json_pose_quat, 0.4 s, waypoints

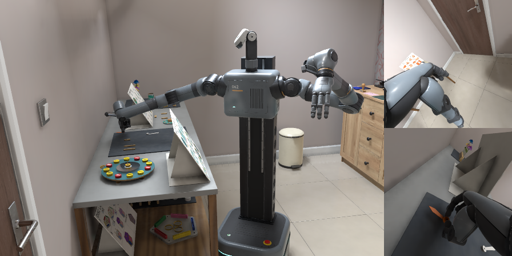R 51 -872 30, 0 0 -100, -95 -32 0, 1, tips 17 32 108, 25 57 109, 6 44 70, -13 41 62. L 477 374 356, 0 0 -100, -100 0 0, 96, tips 17 13 122, 29 -106 123, 6 -107 125, -18 -107 121. Base. Camera 1896 460 736, -87 -39 -30, -39 92 -5
{"right": {"position": [0.051, -0.872, 0.030], "rotation": [0.001, 0.813, -0.582, 0.000], "gripper": 0.001, "thumb": [0.017, 0.032, 0.108], "index": [0.025, 0.057, 0.109], "middle": [0.006, 0.044, 0.070], "ring": [-0.013, 0.041, 0.062]}, "left": {"position": [0.477, 0.374, 0.356], "rotation": [0.000, 0.707, -0.707, 0.000], "gripper": 0.096, "thumb": [0.017, 0.013, 0.122], "index": [0.029, -0.106, 0.123], "middle": [0.006, -0.107, 0.125], "ring": [-0.018, -0.107, 0.121]}, "base": [0.000, 0.000, 0.000]}

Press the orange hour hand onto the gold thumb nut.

{"right": {"position": [0.052, -0.871, 0.030], "gripper": 0.000, "thumb": [0.019, 0.043, 0.103], "index": [0.024, 0.046, 0.104], "middle": [0.006, 0.044, 0.069], "ring": [-0.013, 0.041, 0.061]}, "left": {"position": [0.477, 0.375, 0.356]}}
